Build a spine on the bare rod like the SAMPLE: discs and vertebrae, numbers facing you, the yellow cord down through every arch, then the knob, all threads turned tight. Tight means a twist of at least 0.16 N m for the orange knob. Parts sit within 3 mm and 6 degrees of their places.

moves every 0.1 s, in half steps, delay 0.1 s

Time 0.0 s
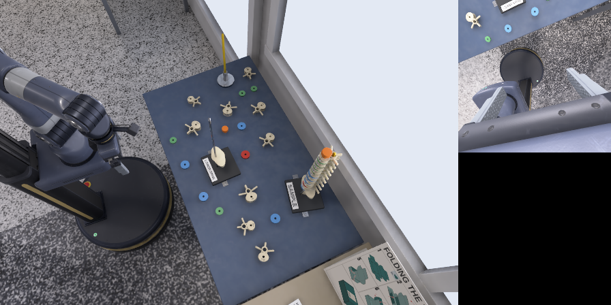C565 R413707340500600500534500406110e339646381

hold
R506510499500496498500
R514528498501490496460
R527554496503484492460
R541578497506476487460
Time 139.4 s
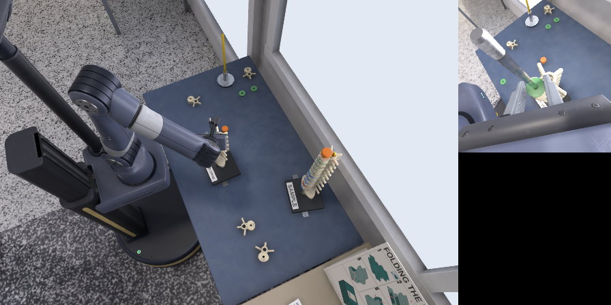C565 R477748379500574567600500499032e416647356

hold
R500500500500500500515
hold
hold
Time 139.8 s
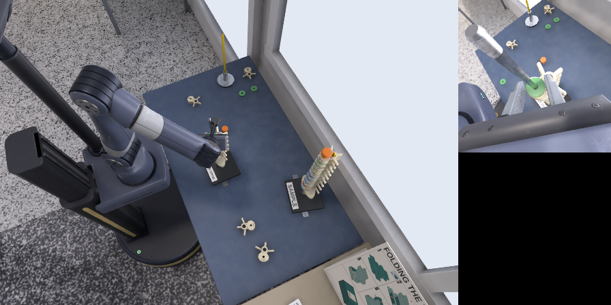C565 R477748379501574567600500499041e416648356

hold
R499490494
R499476484
R506476461500508500500
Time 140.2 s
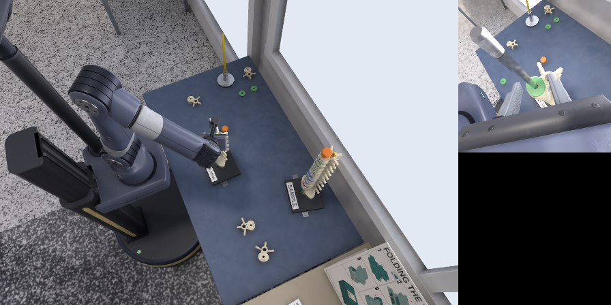C565 R477747378500574567600500499047e416647356

R517494432500522500500
R529518411500536500540
R533540408500542500540
R537556409500546500540
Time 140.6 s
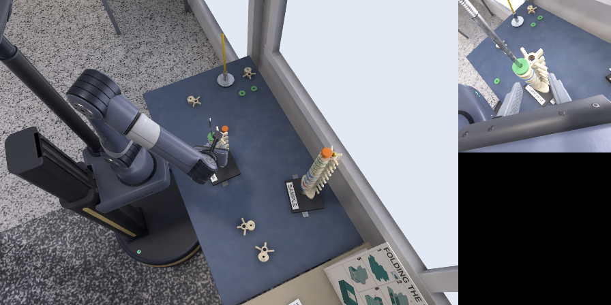C565 R482747363513574566598500480052e416648353

R538560413500548500539
R540562413500548500500
R540562413500546498500
R541562411498548498500
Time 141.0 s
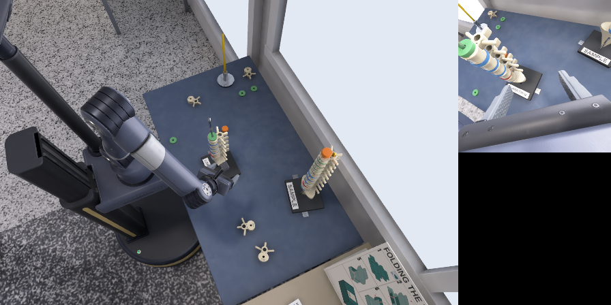C565 R490760345535573558586501448088e424651343

R541564411498550500500
R540562413500548500500
R540564413500548500500
R541562411498548502500
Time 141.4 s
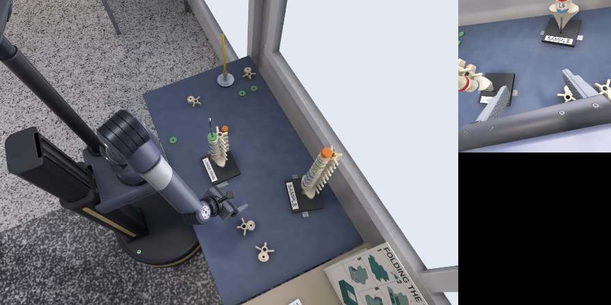C565 R499773326553573543562501422095e433658331

R540562413498548502500
R540564413498548500500
R540564413498548500500
R540562413498546502500
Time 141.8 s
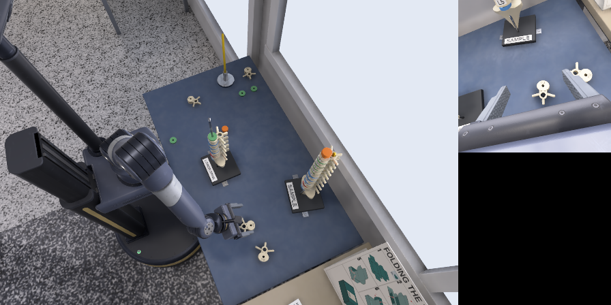C565 R508787307564574522531501405095e441667321

R540562415498546502500
R539560423500542502500
R533556434500536502500
R528546454498526500500
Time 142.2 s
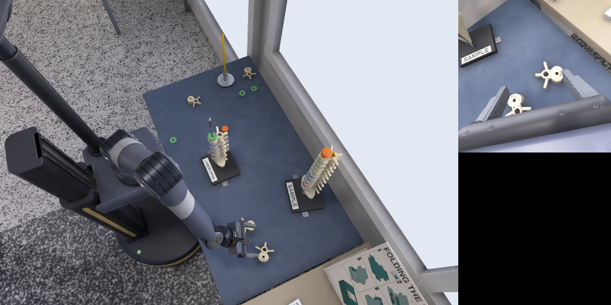C565 R517800290567575501500501400095e450678314

R520534475498516500500
R512522488
hold
hold
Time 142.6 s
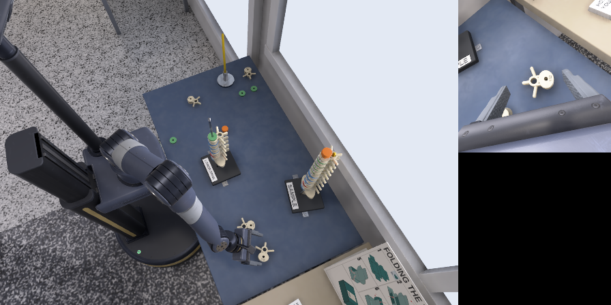C565 R520807284566575494491500400095e455686311

hold
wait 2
R499498504
hold
hold
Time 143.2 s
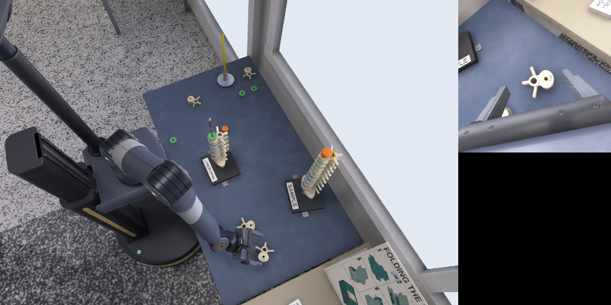C565 R520807285566575494491500400095e455686311

hold
R506512499500502500500
R516526499
R523540498
R522546500500502500500
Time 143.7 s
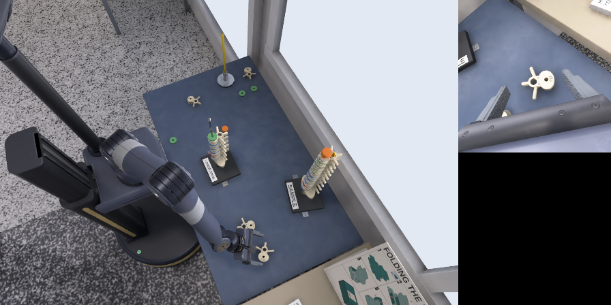C565 R522810284566575493490500401095e457688311

R520546499
R514538500
R506530499
R502520500
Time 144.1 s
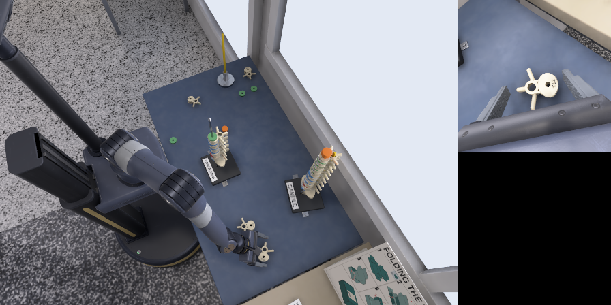C565 R527820284566575493489500401095e462697309

R500510500
hold
hold
R498498502500500500460
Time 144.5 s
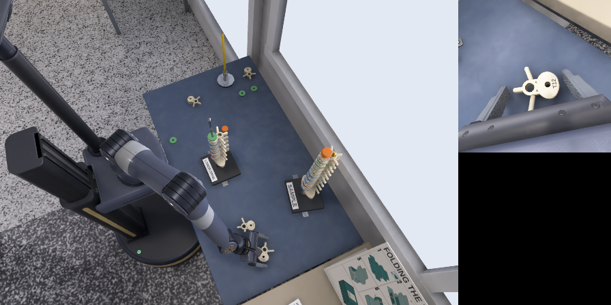C565 R527823284566575493489500401095e463700308

R498498502500500500460
R498498500500500498460
R500498500500500498460
R500500502500500500490
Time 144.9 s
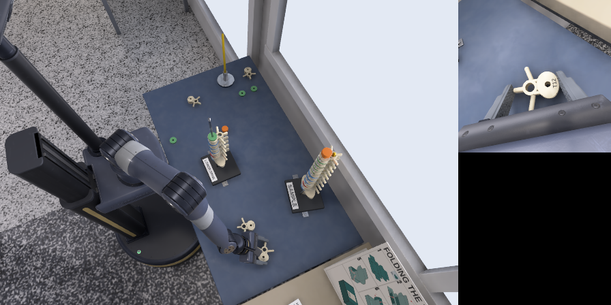C565 R527822284566574493489500401076e463700308

R500500502500500500490
R498500502500500500490
hold
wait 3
R498480502
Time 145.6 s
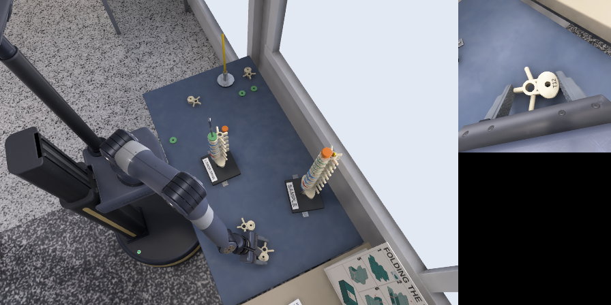C565 R527822284566574493489500401075e463700308

R497456506500500502500
R491424517499500504500
R485406530501498506500
R480396537501498508500
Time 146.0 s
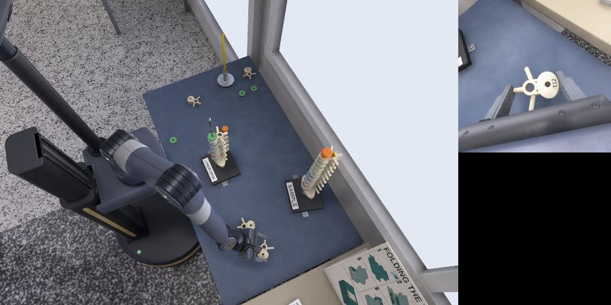C565 R525811286565576493489500401075e460692311

R477398543502498511500
R476402547502500511500
R474402550501502508500
R473402554501504508500
